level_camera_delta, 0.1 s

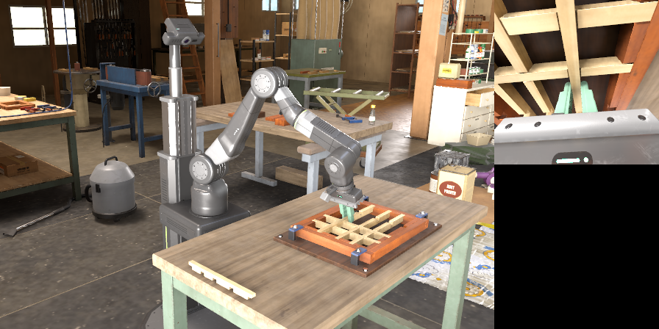R 345 626 1510, 23 94 25, -71 -1 70, 13. Base. Camera 670, 0 28 96, 100 -1 0

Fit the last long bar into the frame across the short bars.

R499506500500500499487 B500500500
